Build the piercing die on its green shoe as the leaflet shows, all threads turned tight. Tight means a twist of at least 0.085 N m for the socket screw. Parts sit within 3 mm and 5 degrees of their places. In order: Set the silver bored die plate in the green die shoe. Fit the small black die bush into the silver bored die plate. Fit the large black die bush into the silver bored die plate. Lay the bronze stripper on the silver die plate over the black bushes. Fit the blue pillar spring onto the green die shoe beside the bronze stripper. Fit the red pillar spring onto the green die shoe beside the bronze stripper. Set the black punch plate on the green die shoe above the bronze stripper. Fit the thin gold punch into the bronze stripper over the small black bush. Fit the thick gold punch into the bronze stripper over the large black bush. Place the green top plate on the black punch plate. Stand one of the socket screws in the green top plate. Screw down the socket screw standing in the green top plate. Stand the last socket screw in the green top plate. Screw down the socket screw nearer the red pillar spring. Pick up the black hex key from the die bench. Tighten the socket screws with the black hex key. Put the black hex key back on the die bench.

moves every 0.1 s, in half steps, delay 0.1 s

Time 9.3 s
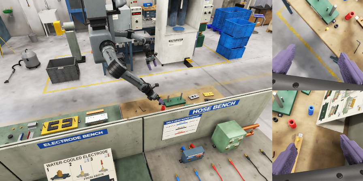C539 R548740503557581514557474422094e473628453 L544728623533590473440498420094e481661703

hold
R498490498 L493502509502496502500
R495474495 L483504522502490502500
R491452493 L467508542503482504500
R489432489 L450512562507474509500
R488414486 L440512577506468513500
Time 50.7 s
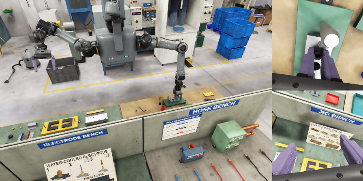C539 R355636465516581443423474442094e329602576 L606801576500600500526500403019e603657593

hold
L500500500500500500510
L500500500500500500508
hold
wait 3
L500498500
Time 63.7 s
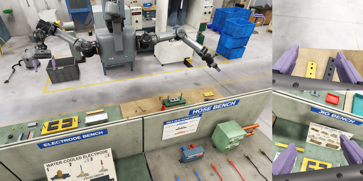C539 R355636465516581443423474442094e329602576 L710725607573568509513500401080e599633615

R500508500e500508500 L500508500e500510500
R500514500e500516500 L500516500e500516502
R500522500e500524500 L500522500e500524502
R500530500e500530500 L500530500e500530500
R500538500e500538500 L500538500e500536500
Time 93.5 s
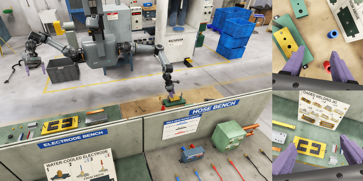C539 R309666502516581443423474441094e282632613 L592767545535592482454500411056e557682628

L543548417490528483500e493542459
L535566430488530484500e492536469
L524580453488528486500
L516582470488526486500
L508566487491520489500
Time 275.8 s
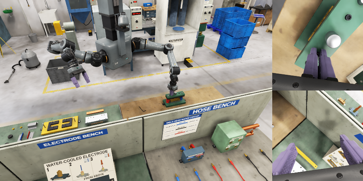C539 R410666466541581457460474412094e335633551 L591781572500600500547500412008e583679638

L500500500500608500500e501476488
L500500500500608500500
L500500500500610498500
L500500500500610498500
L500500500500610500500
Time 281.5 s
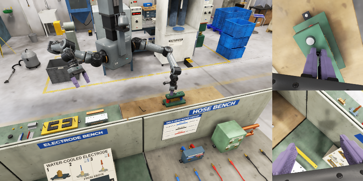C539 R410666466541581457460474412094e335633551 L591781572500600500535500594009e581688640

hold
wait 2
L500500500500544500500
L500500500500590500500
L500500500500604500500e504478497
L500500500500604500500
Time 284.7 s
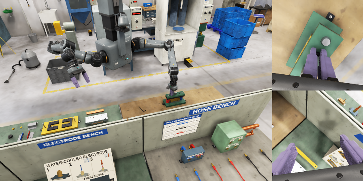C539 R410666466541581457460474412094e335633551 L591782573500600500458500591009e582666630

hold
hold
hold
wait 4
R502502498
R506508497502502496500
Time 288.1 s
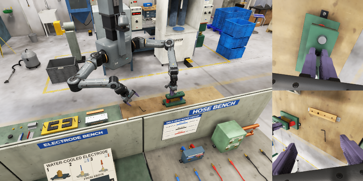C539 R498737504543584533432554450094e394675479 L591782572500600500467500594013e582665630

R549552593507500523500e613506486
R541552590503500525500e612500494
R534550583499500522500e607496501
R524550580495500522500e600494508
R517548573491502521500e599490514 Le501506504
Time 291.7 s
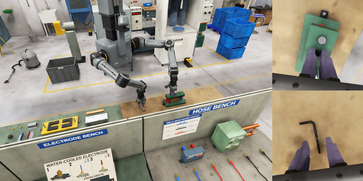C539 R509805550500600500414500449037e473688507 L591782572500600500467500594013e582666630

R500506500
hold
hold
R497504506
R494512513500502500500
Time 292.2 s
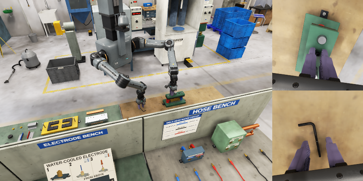C539 R509807550501600499414500449037e473689507 L591781572500600500467500594013e582666630

R494520515
R496522514e495528507
R497520508e490530503
R500514502e490522501
R500508498
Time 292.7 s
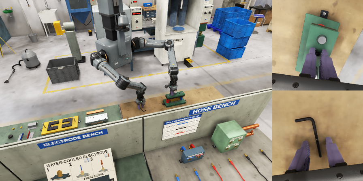C539 R508812553500600500414500450037e471695509 L591782572500600500467500594013e582666630

hold
hold
R500502500500500500464
hold
hold
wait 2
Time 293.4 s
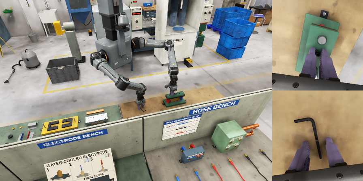C539 R508812553500600500414500450033e471695509 L591782572500600500467500594013e582666630

hold
R500502500
hold
hold
hold
R502488500500502500500
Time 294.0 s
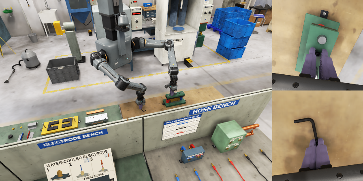C539 R508812553500600500414500450005e471695509 L591781572500600500467500594013e582666630

R504476499500508500500 L500498500
R509474495500526500500 L500484500
R513478494500542500500 L500470500500496500500
R517480494500552500500 L500468500500472500500
R519478492500556502500 L498472500500446500513
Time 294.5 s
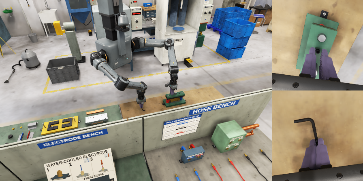C539 R511806551501600500403500477005e469695506 L591776573500600500458500591013e583663632

R519478492502558502500 L494472497500434500500
R519478492502558500500 L492472497500428500500
R519478492500558502500e498500498 L489472495500424500500
R519478492502558502500e502498500 L485474494500424500500
R521476493504558502500 L483476492500424498500
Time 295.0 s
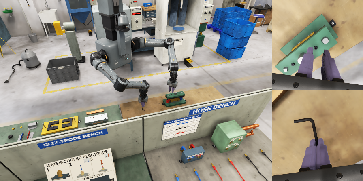C539 R516800549499600501405499532005e468696506 L588769571500600500410500544026e583664636

R519476492504558502500 L479480489502424498500
R519478494506556503500 L475484489502426498500e499498490
R519478494508556503500 L475486491502426498500
R519478494508558503500 L475488489502424498500
R519480494510558501500 L473492491504424497500
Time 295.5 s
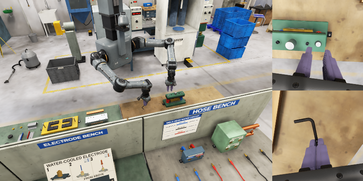C539 R521793548499600508436493577005e466697504 L582764569502600502404502474026e583665634

R521480497512556500500 L471494488506424497500e494492469
R521478495514556500500 L471496488506424497500e492476465
R521478495514556498500 L473494491508426499500e490478465
R521478497515556496500 L471496490508426499500e487480460
R521480497517554494500 L471500490510426499500e488490464
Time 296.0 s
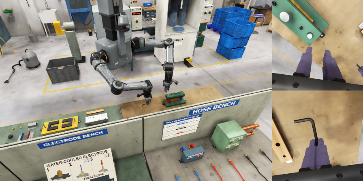C539 R527788546507598519485482597005e459701500 L574763566500600510445508417026e580661624

R523478495517554490500 L469500490512428501500e487492462
R523480495518554488500 L469500490511428505500e490498470
R525478495518554486500 L469500488511426505500e493508479
R525480495518552482500 L469502490513426508500e496510485
R523480495517552480500 L467500490513426512500e495514491
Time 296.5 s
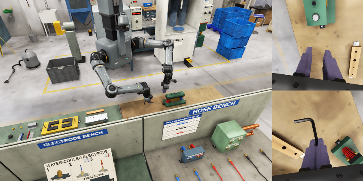C539 R533782545531592526531465588005e446707495 L566763563486598516510518402026e578661617

R523478491515552478500 L467500488512428516500e502520502
R523478491515550476500 L467502488512428518500e508532513
R523478491513550473500 L468502486510428519500
R521480491512550471500e445534505 L468502484507428521500
R523478491510548469500e448534510 L468504484505428525500
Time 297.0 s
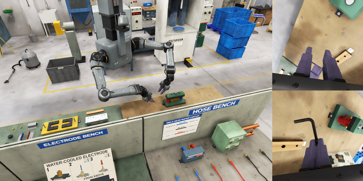C539 R540776542561578515557444560005e431715495 L557763559460592507565533432026e580670622

R522478489508546469500e454538516 L468506482501430526500
R520480488504544468500e463536522 L472508480499430528500
R515482490502540470500e477530521 L476510481495432528500
R509486491501530476500e492522517 L478520481493444523500
R507490495498520484500 L478530483494460517500
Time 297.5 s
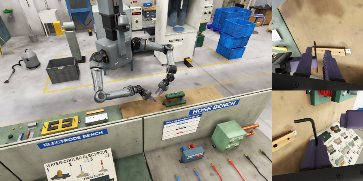C539 R544771539581559491558426534005e423723499 L549766554444579475583552480026e582684641

R504494497497510492500 L478530483495480509500
L481526488
R500500500500500500500 L489516491498498500500
hold
hold
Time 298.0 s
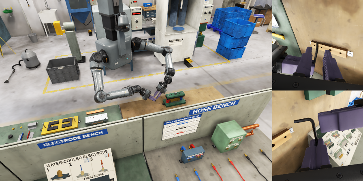C539 R545770539582556487557424532005e423724501 L545772551444576468582555487026e581689643

hold
L492508499
L484514496502502500500
L483516494
L491512495
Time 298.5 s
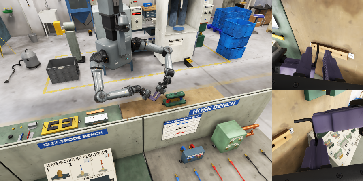C539 R545770539582556487557424532005e423724501 L543774550443576469582555486026e581691641

L496508498
L498502500
hold
L500500500500500500474
hold
hold
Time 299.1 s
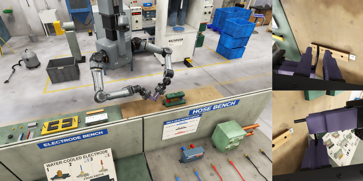C539 R545770539582556487557424532005e423724501 L542775550444576469582555486026e580691641

hold
hold
hold
hold
hold
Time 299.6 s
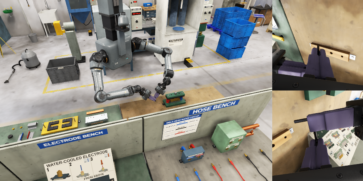C539 R545770539582556487557424532005e423724501 L542775550443576469582555486004e580691641

hold
hold
R500500500500500500522
hold
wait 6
R496498500
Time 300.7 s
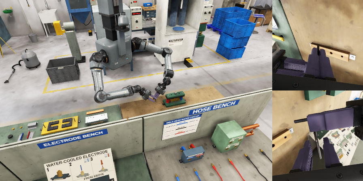C539 R545770539582556487557424532027e423724501 L542775550444576469582555486004e580691641

R488492500
R477486503 L506494501
R471480506 L520488504
R471480506 L533472510501500494500
R475484505 L538450515505502489500
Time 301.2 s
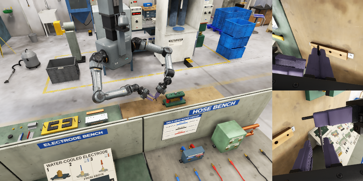C539 R539766540582556487557424532027e418723499 L546772551445577469583554487004e581689642

R484490502 L554444521510504483500
L575454528511504477500
L590470535513506475500
L596484538513506473500
L598494536513506473500
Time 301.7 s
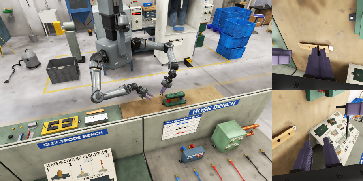C539 R537764540582556487557424532027e416723498 L567761559461590479592537487004e584677644

L600500539513504475500
L600502539513504475500
L600504539513506473500e500470488
L600506539513506473500
L602508537511504473500
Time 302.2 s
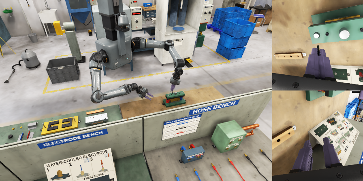C539 R537764540582556487557424532027e416723498 L594762570483598492598516486004e584670641

L592514536511504475500
L579520530511504477500
L554524519508504483500
L527528511505502491500
L508524503
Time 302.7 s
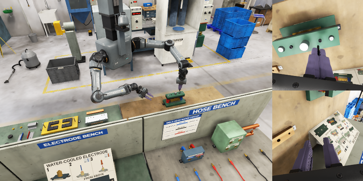C539 R537764540582556487557424532027e417723498 L612767577499600500599501484004e584671638

L500512500500500498500
hold
hold
hold
L502508502
L501516504500502500500
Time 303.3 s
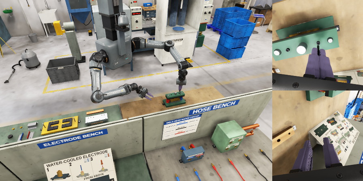C539 R537764540582556487557424532027e417723498 L612769577500600500599500484004e583672638

L500520502
L500518498500502500500
L500512498
L500506498
L502504498
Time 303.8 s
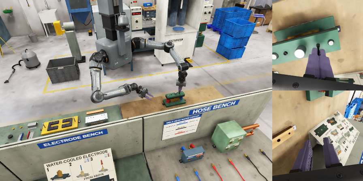C539 R537764540582556487557424532027e417723498 L612773577500600501598500482004e583674637

L500504498
L500504498
L500504500
L500504500
L500504500
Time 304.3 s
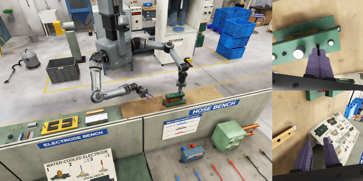C539 R537764540582556487557424532027e416723498 L613774577500600501598500482004e583675636

hold
hold
L500502502500514500500
L500502502500530500500
L500502502500534500500
L500502502500534500500
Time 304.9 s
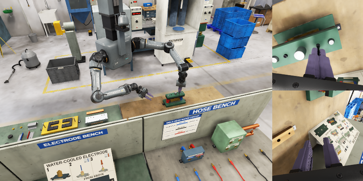C539 R537764540582556487557424532027e416723498 L612774577500600500595501469004e583674636

L500502502500534498500e500488500
L500504502500532498500
L500504502500520500500
L502504502500508500500
hold
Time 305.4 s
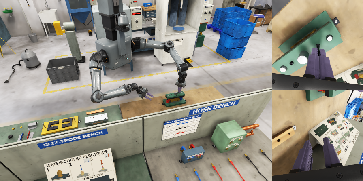C539 R537764540582556487557424532027e417723498 L612774577500600500584501446004e583672636

hold
L500504502500516498500
L500504502500532498500
L500504504500538500500
L500504504500536500500
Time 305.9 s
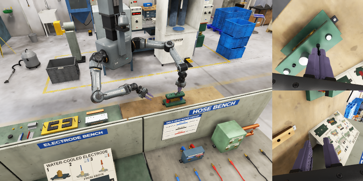C539 R537764540582556487557424532027e416723498 L612774577500600500575500434004e583671636

L502504502500522498500
hold
hold
hold
L502502502500516500500
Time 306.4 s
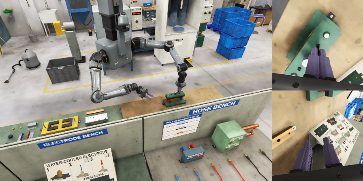C539 R537764540582556487557424532027e416723498 L611774577500600500565500424004e583671636

L502502502500532500500
L502502502500538498500
L502502502500536498500
L502502502500522500500
hold
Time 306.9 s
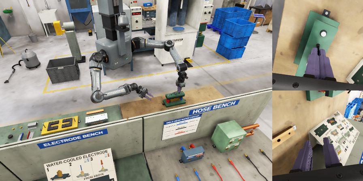C539 R537764540582556487557424532027e416723498 L611774577500600500541500409004e583670636

hold
L502502502500516498500e500492498
L502502502500532498500
L502502502500538498500
L502502502500536498500
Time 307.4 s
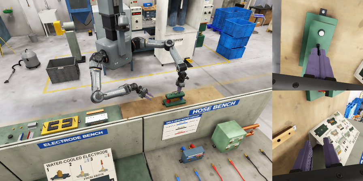C539 R537765540582556487557424532027e417723498 L611774578500600500523500403004e583668636

L502502502500522500500
hold
hold
L502502502500516498500
L504502502500532498500
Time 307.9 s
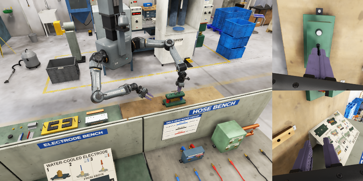C539 R537764540582556487557424532027e417723498 L611774578500600500508500400004e583667636

L504502502500538500500
L504504502500536500500
L502504502498522498500e501504508
L502504500
hold
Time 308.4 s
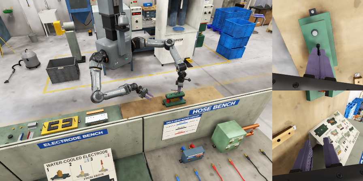C539 R537764540582556487557424532027e417723498 L611774579500600500484500401004e583667636

hold
L504504500500516498500
L504504502500532498500
L504504502500538500500
L504504500500536500500e502502498
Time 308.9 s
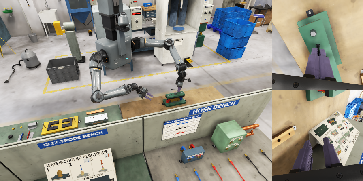C539 R537765540582556487557424532027e417723498 L611774579500600500465500406004e583666636

L504504500500522498500
hold
R500498500
hold
L502502500498502498500
L504502500498516498500
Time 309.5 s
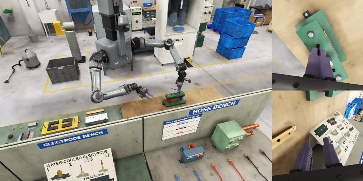C539 R536764540582556487557424532027e417723498 L611774579500600500456500410004e583666636

L504502500500530500500e498506500
L504502500500536500500
L504502500500534498500e502506502
L504502500500522498500
hold
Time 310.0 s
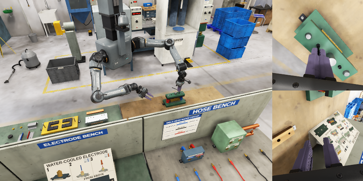C539 R536764540582556487557424532027e416723498 L611774579500600500434500425004e583667636

hold
L504502500498516498500
L504502500498532498500
L504502500500538498500e500502500
L504502499500536500500
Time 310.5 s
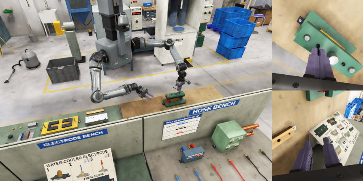C539 R536764540582556487557424532027e417723498 L612774580500600500422500437004e583666637

L504502499500522500500
hold
hold
L502504498498516498500
L504504499498532498500
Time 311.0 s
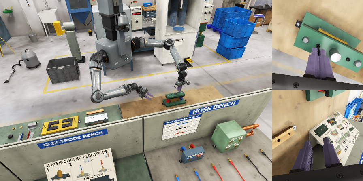C539 R536764540582556487557424532027e417723498 L612774580500600500413500450004e583666636

L504504499500538498500e500504498
L504504499500536498500e501516504
L502504498498522500500
hold
hold
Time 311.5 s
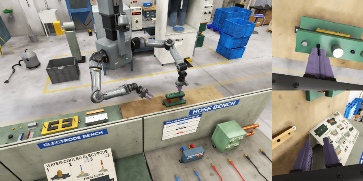C539 R537764540582556487557424532027e417723498 L612774580500600500403499475004e584667637

L502502498500516498500
L502502498500532498500
L504504499500538500500
L504502499500536500500e498508500
L502502498498522498500
